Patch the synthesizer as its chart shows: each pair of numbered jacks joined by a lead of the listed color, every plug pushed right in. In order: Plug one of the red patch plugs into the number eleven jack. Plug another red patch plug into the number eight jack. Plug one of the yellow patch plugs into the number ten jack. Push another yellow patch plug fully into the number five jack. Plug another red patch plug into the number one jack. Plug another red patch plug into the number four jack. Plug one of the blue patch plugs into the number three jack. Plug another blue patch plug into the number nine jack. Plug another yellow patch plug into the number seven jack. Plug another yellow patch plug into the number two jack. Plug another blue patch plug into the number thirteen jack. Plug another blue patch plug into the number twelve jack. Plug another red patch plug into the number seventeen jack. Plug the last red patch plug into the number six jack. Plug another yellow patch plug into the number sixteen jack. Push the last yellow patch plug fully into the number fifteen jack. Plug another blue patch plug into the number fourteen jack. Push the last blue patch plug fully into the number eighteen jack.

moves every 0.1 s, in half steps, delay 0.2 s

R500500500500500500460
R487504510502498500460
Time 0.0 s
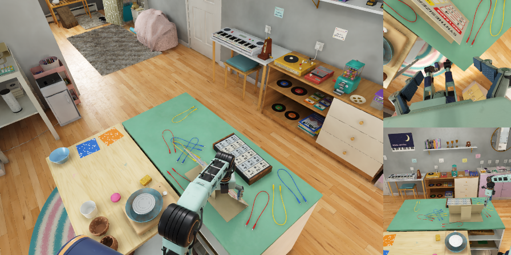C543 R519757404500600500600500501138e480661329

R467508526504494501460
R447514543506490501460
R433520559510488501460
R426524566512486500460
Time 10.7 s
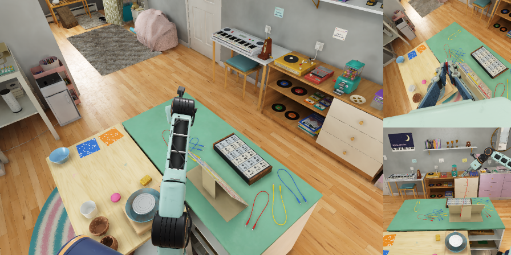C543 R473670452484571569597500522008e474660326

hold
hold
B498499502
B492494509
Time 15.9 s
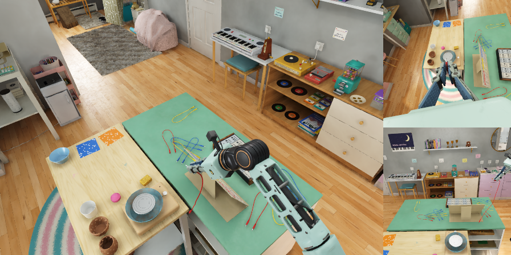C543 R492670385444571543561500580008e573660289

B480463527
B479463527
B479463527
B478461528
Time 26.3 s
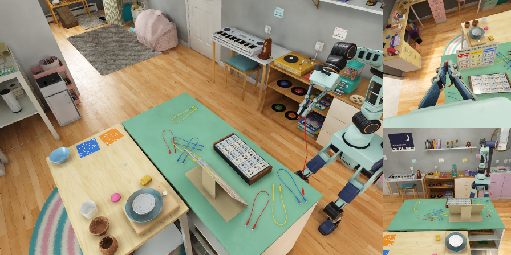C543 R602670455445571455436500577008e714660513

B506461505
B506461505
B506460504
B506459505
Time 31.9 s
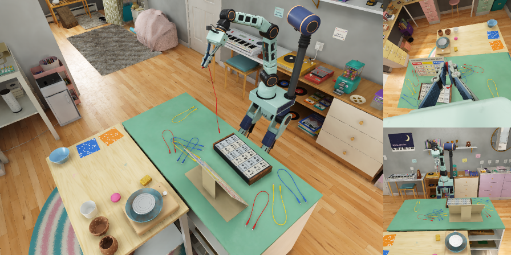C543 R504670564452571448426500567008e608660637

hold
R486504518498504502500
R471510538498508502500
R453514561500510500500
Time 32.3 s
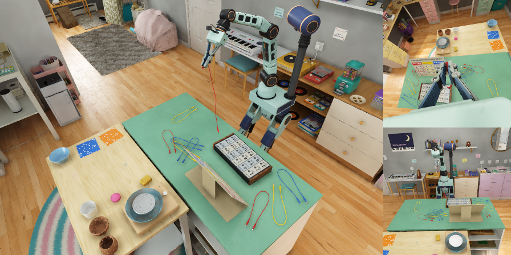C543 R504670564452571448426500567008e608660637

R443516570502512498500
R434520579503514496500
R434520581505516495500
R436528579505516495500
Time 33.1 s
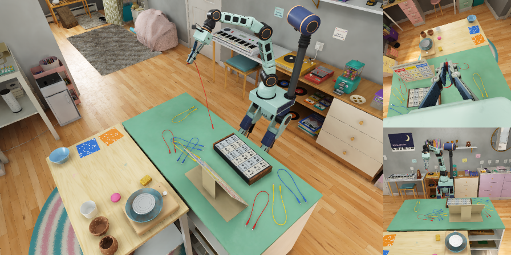C543 R482679593446574459440500580008e599662640

R491600511505516491500
R496606501510516485500
R498608496515516478500
R501608492516516472500
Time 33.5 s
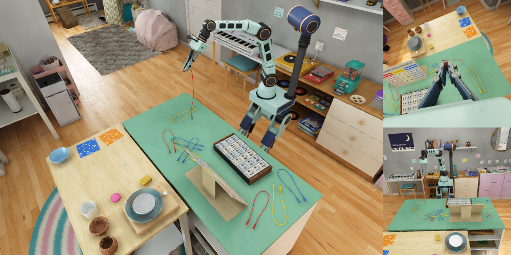C543 R476701601447579469451501587008e597662639

R510604485514516472500
R525598475514514470500
R538592467514514470500
R549582455512516470500
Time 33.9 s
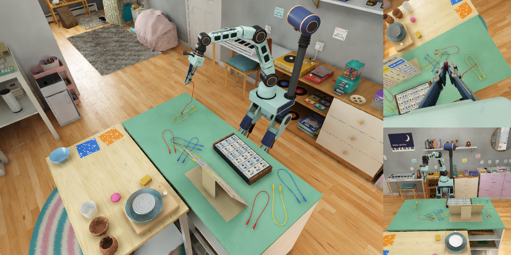C543 R476721599459590482460500592008e589665636

R558572448512516470500
R563566445510514468500
R565564443508514469500
R565564445508516467500
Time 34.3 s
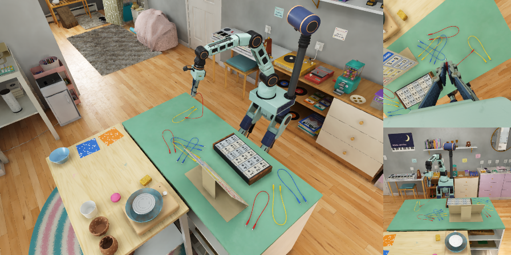C543 R486740590479598494471499596008e582670628

R565564443508516467500
R565564443506514467500
R567564445504514467500
R565564445504516467500
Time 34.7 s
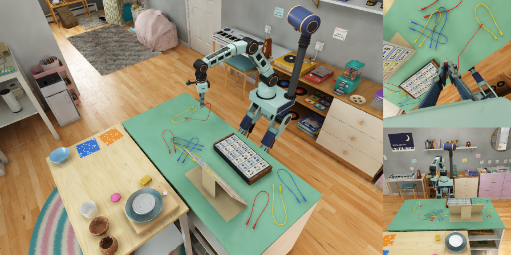C543 R500754577503600501483499598008e575676619

R565564445504516467500
R565566445502514467500
R568566447500514468500
R566566447500516468500e465548480
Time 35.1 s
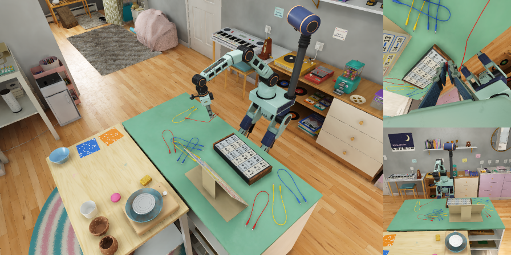C543 R514768565527596502494499600008e567685611

R566564447500516468500
R564564449498516468500
R566564449496516468500
R566568449496516468500
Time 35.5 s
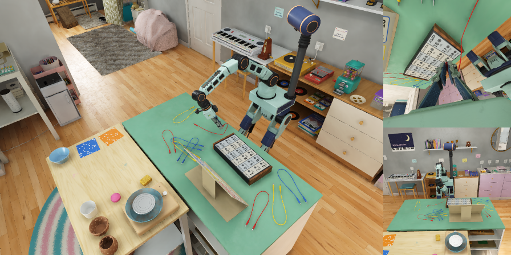C543 R528782553549587498505499600008e560696606

R560566452496514470500
R555564459495514474500
R544558466495512478500
R533548476496508486500
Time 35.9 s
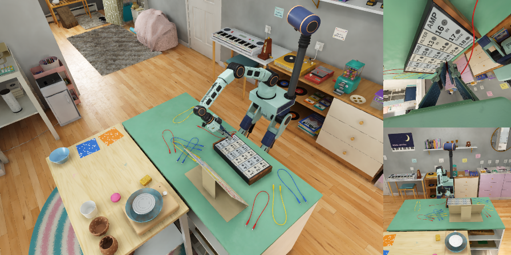C543 R544798540569571489517499599008e553710601

R522536481499504494500
R511518491
hold
hold
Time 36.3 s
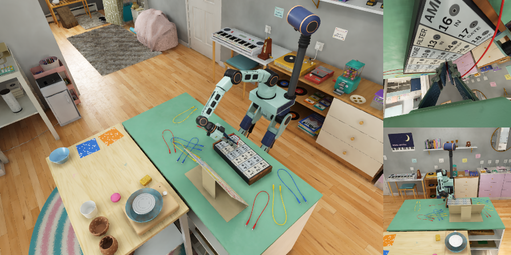C543 R550808535575564484522499598008e551717598

hold
hold
hold
hold
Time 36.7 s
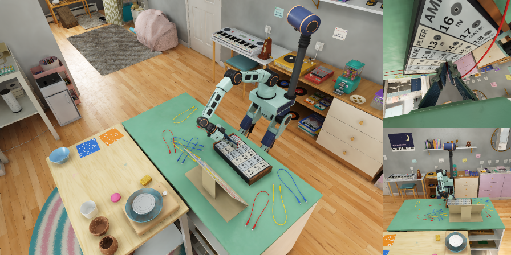C543 R550808535575565484522500598008e551716599

R499504496498500496500
R499508494497500494500
R498510496
R498510498
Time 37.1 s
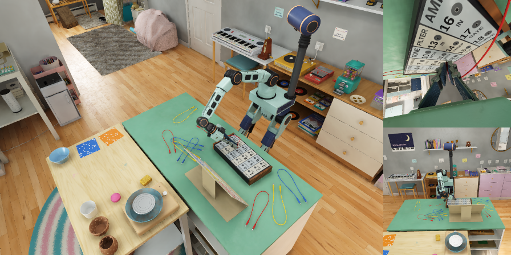C543 R550808534575564483522500598008e551717598

R500510500
R500510500
R500508500
R500508500
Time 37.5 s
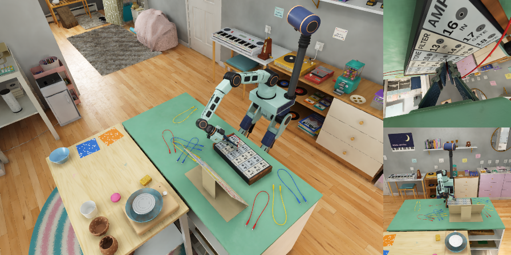C543 R550811534576562483522500598008e550720598

R500510500
R500510500
hold
R500504500
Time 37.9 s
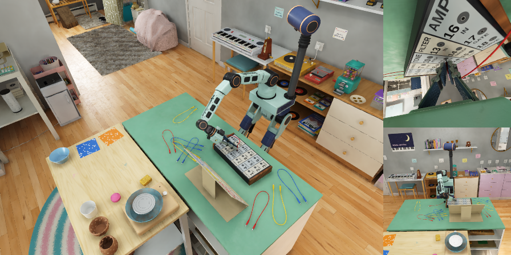C543 R550812534576562483522500598008e549722598

hold
hold
R500502500504500518500
R502500500506500533500
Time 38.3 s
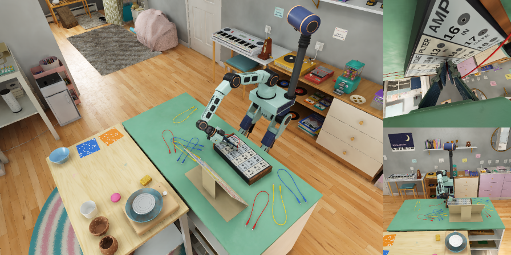C543 R550813534576562483522500598008e549722598

R502498500507500541500
R500498500509500539500
R498498500509500539500
R500500500509500535500
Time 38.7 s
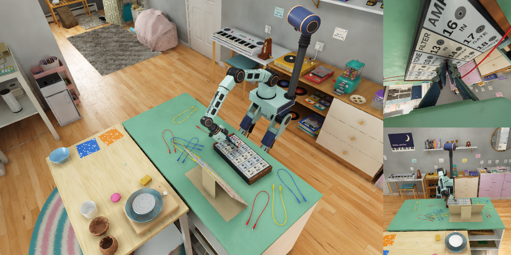C543 R551813534560579486522501598008e559705596

R498504500505500522500
R498510500
hold
hold
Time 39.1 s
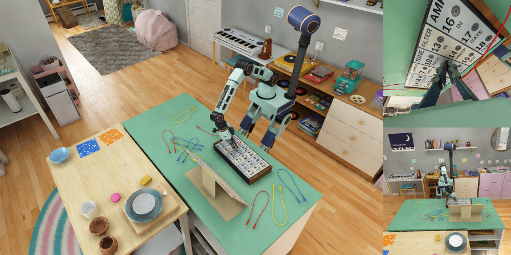C543 R551812534543590490522500598008e566697594

hold
R498514500
R498518500
R498522500
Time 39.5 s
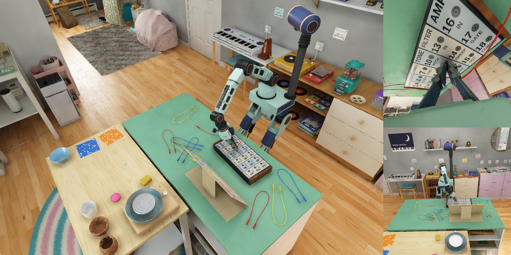C543 R551812534544589490522500598007e566698594

R498522500
hold
R500516500
hold
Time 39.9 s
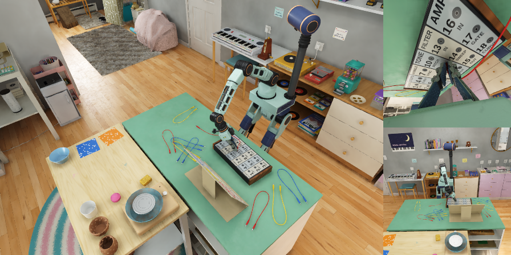C543 R551813534544589490522500598007e565699594

hold
R500510500
R500504500
R500500500
R500498500
R500496500
hold
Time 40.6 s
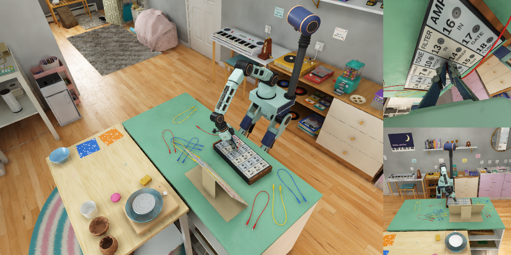C543 R551813534543590490522500598007e566698594

R498494500
hold
hold
R500494500500500500511
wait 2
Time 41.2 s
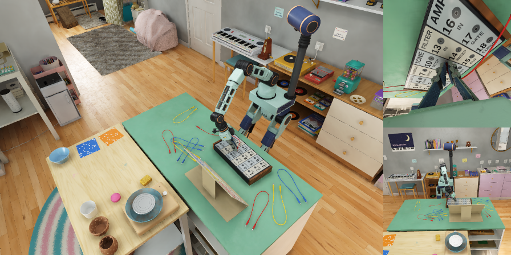C543 R551813534543590490522500598007e566698594

hold
R496488502
R488462504
R479436509501504506500
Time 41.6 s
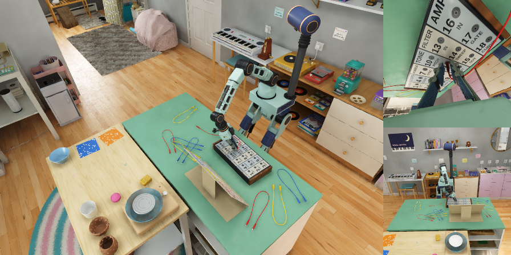C543 R551812534543590491522500598019e566697595

R472420516504510514500
R464422533505514520500
R451436555507516523500
R437456573509516525500
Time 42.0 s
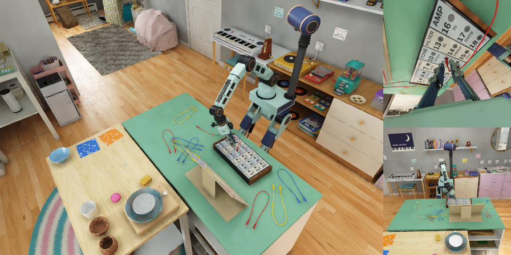C543 R545798536536593490527500596019e573687600

R435474577509516523500
R430484582509516523500
R430490584511516523500
R430496584513518524500
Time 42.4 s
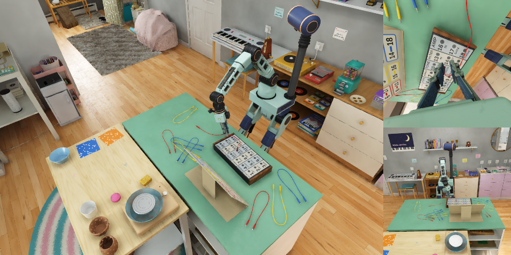C543 R534790550520598492537500593019e579679606

R432498583513518524500
R432498581513518523500
R430498582513518523500
R430500582515518522500
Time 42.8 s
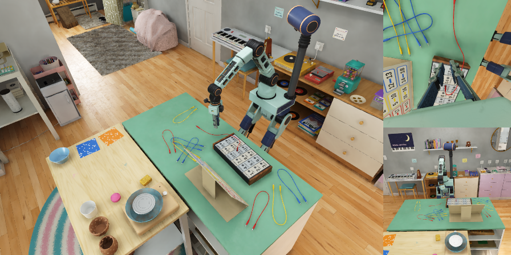C543 R518788571500600500550500586019e583674612

R430502584517518524500
R432514579517516522500
R435532577517516522500
R444556566517518522500
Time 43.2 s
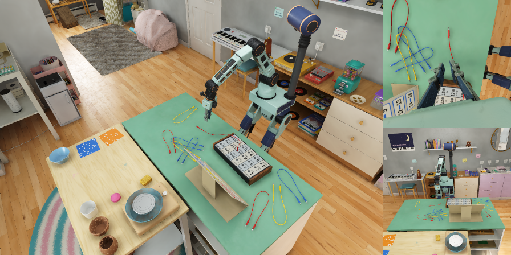C543 R503788590485598512562500579019e583674611

R454576552519518520500
R465586539518516518500
R475584527516514518500
R484572518514512514500e484558438
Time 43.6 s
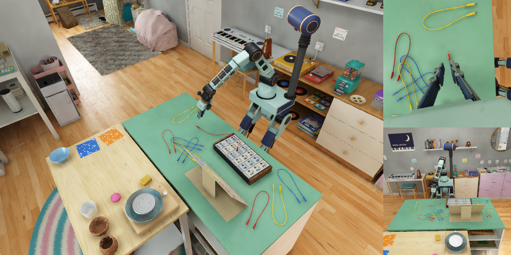C543 R492801604474593527571499570019e577683601

R489558511511510511500e488550451
R493538507507506507500
R497516504
R500502500500500502500
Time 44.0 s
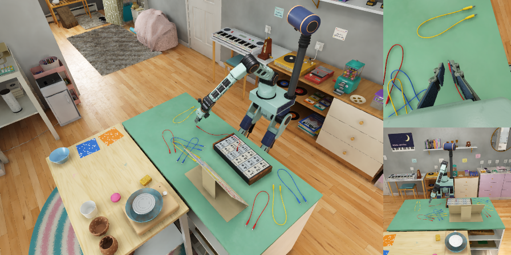C543 R489815608469587538577499564019e574694590

hold
hold
hold
R500512502507500505507
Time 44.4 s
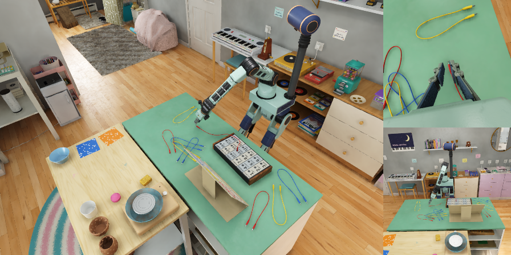C543 R489816608468587539577500563019e574694590

R502526502513498510500
R504536499518498516500
R504536499518498518500
R504532499518498516500
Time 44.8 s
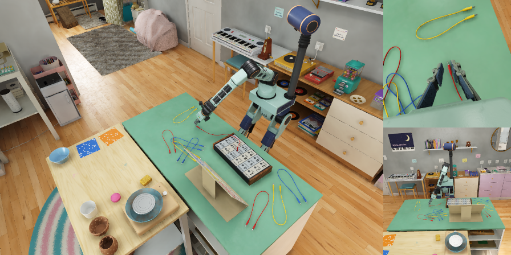C543 R489819608464582544577500564026e577701581

R502528500516498514500
R500524498509498509500
R500524500505498505500
R500516502
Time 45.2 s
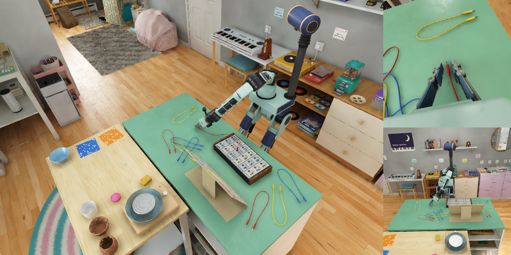C543 R489826608455572553576500565026e583714569

hold
hold
R504508498
R505504495
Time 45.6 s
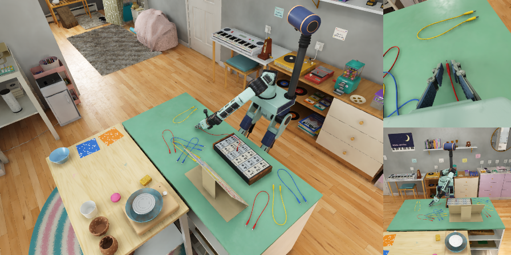C543 R490827607453570554576500565025e584716568

hold
R505504495
hold
hold
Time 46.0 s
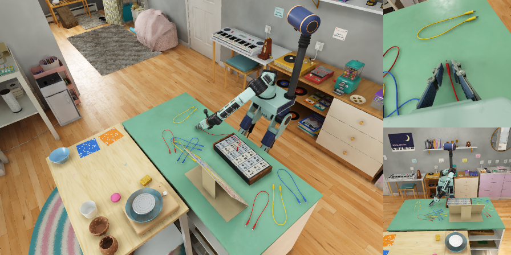C543 R490827607453570554576500565026e585716568

R504504498498500498490
R502504498498500498490
R502504498500500498490
R500504500500500498484
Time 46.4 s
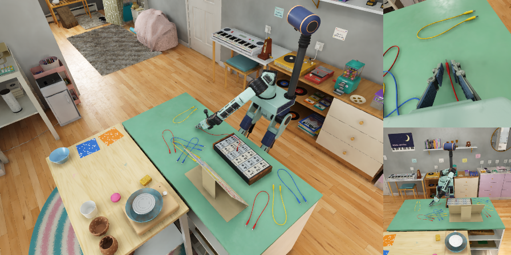C543 R490827607453570554576500565021e585715568

hold
hold
hold
hold
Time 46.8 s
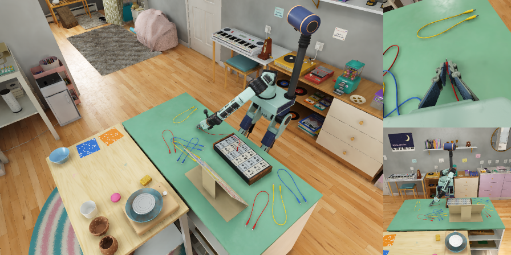C543 R490828607454571553576500566008e585715568

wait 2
R502498502
R502480500498498498500
R503456496495496495500
R509430489488492487500
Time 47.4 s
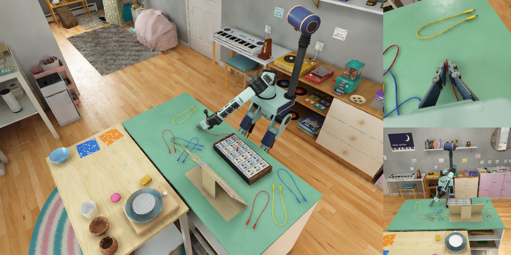C543 R490826607454571553575500566007e585713569

R516414484481488480500
R521408477479484477500
R523402473479482475500
R522406471479484475500
